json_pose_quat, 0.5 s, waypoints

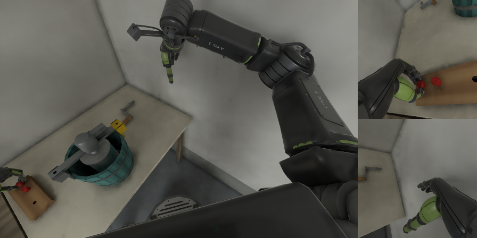R 555 -73 1149, 0 -1 -100, 100 0 0, 96, tips 15 -12 123, 21 106 124, 4 106 125, -13 107 122, -28 104 102. L 376 654 806, -1 0 -100, -91 42 1, 14, tips 15 -30 124, 24 -60 126, 6 -57 125, -10 -41 57, -21 -41 52. Base. Camera 97 -13 1433, 60 -13 -79, -22 -98 0
{"right": {"position": [0.555, -0.073, 1.149], "rotation": [0.004, 0.707, 0.707, -0.002], "gripper": 0.096, "thumb": [0.015, -0.012, 0.123], "index": [0.021, 0.106, 0.124], "middle": [0.004, 0.106, 0.125], "ring": [-0.013, 0.107, 0.122], "little": [-0.028, 0.104, 0.102]}, "left": {"position": [0.376, 0.654, 0.806], "rotation": [0.004, 0.539, -0.842, -0.001], "gripper": 0.014, "thumb": [0.015, -0.030, 0.124], "index": [0.024, -0.060, 0.126], "middle": [0.006, -0.057, 0.125], "ring": [-0.010, -0.041, 0.057], "little": [-0.021, -0.041, 0.052]}, "base": [0.000, 0.000, 0.000]}

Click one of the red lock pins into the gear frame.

{"right": {"position": [0.554, -0.073, 1.150], "rotation": [0.000, 0.707, 0.707, 0.000]}, "left": {"position": [0.372, 0.640, 0.854], "rotation": [0.004, 0.539, -0.842, 0.000], "gripper": 0.000, "thumb": [0.016, -0.041, 0.121], "index": [0.022, -0.051, 0.123], "middle": [0.006, -0.053, 0.123], "ring": [-0.010, -0.043, 0.056], "little": [-0.021, -0.041, 0.051]}, "base": [0.000, 0.000, -0.001]}
